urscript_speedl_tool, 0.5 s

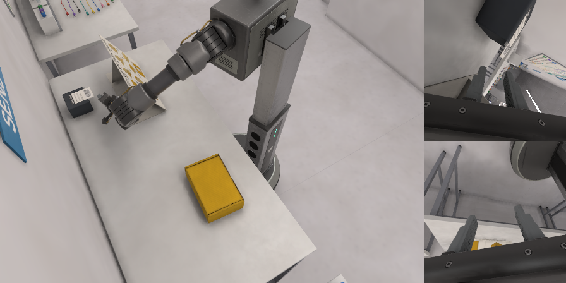R 80 1146 1578, -32 87 -38, 85 9 -52, 62. L -560 1194 1033, -67 35 66, -41 -91 6, 30. Base. Camera 1289, 0 84 54, 100 0 0

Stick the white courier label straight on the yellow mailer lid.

speedl(in_tool([0.000, 0.000, 0.000, 0.00, 0.00, 0.00]), a=5) # right
rq_move(112) # right
speedl(in_tool([0.018, -0.004, 0.057, -0.59, 0.37, 0.22]), a=5) # left
rq_move(186) # left
set_base([0.000, 0.000, 0.000])
